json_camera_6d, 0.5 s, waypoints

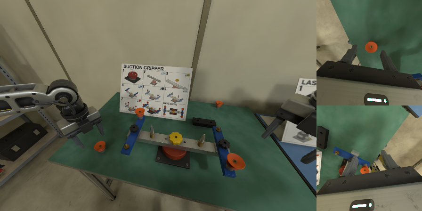R 328 102 271, 0 79 61, 51 53 -68, 68. L -264 130 420, -1 80 60, 65 -46 61, 68. Base. Head 5 38. Camera 455, 0 -79 -61
{"right": {"position": [0.328, 0.102, 0.271], "rotation": [0.861, -0.310, 0.404, 0.509, 0.528, -0.680], "gripper": 0.068}, "left": {"position": [-0.264, 0.130, 0.420], "rotation": [-0.762, -0.395, 0.513, 0.648, -0.457, 0.610], "gripper": 0.068}, "base": [0.000, 0.000, 0.000], "head": [0.094, 0.656]}

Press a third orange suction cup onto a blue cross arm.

{"right": {"position": [0.429, 0.117, 0.296], "rotation": [0.869, -0.305, 0.389, 0.494, 0.523, -0.695], "gripper": 0.068}, "left": {"position": [-0.251, 0.147, 0.436], "rotation": [-0.762, -0.396, 0.512, 0.648, -0.466, 0.603], "gripper": 0.068}, "base": [0.000, 0.000, 0.000], "head": [0.094, 0.656]}
